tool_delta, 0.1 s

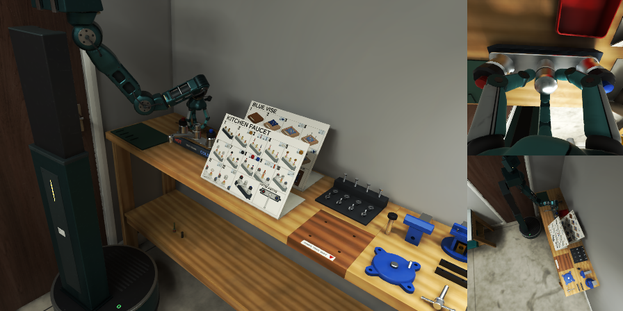R -149 661 1610, 0 100 0, 35 0 -94, 38, tips 0 -27 152, 24 14 152, -23 13 152. Base. Camera 791, 2 45 89, 100 -5 0

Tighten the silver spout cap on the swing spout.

R500500500500500535481t500511495i485491493m516491492 B500500500
